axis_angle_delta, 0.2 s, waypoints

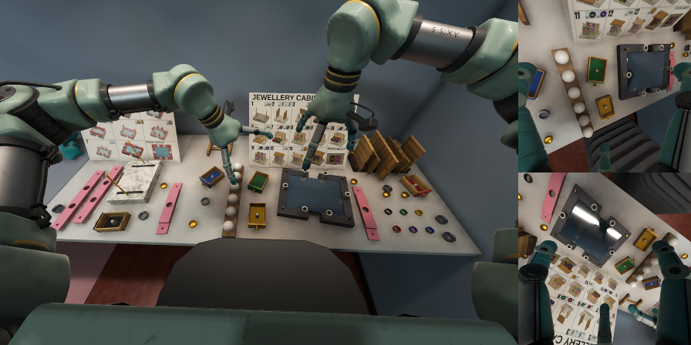R 450 -140 1081, 0 0 -100, 0 100 0, 142, tips 0 -82 147, 71 41 147, -71 41 147. L 497 66 995, 14 -40 -91, 30 -86 42, 142, tips 0 101 134, 87 -50 134, -87 -50 135. Base. Head 2 50. Camera 103 3 1379, 64 2 -77, 3 -100 0

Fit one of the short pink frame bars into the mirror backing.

right position: -0.1 -0.8 -0.6; thumb: 0.0 0.4 0.0; index: -0.3 -0.2 0.0; middle: 0.3 -0.2 0.0
left position: -0.3 1.0 -0.3; rotation: 0.78 0.33 -0.53 0.9; thumb: 0.0 -0.4 0.3; index: -0.4 0.2 0.3; middle: 0.4 0.2 0.3
base: 0.0 0.0 0.0
